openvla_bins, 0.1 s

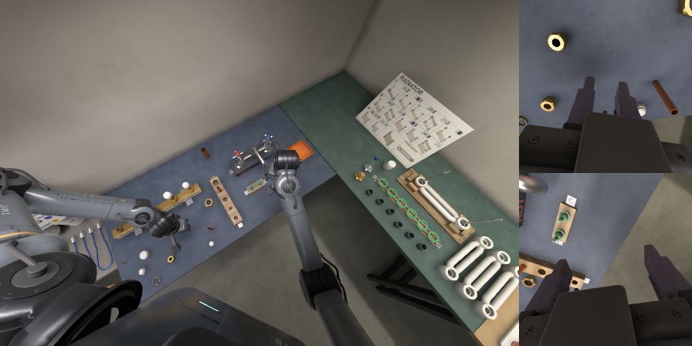R 82 39 751, 0 36 93, 93 35 -14, 94. L -341 253 812, 0 36 93, 97 -21 8, 28. Base. Head 22 69. Camera 946, 0 -36 -93

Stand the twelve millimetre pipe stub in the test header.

128 128 128 128 128 128 255 146 126 125 129 136 147 77 128 128 128 128 128
